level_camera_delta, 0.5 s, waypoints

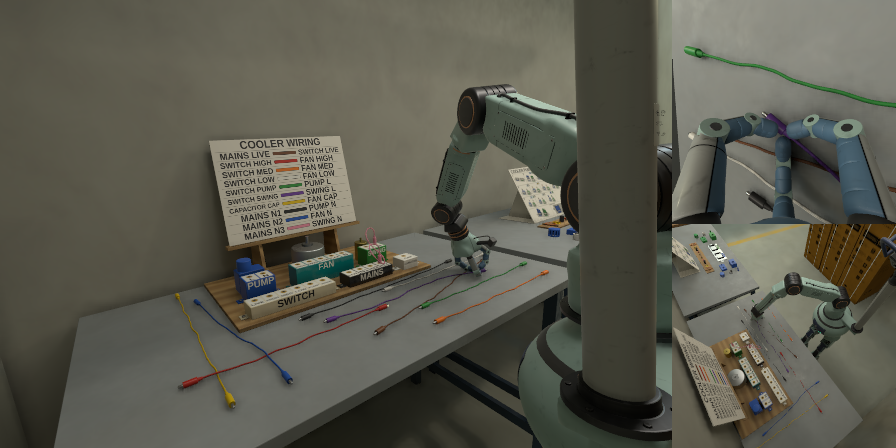R 442 421 1048, 46 88 13, -85 48 -23, 11, tips 0 -16 132, 10 6 133, -11 6 133. Base. Camera 1227, -1 22 98, 100 6 0

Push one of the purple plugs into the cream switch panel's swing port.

R500505499500500501491t500502499i494496498m506497498 B500500500
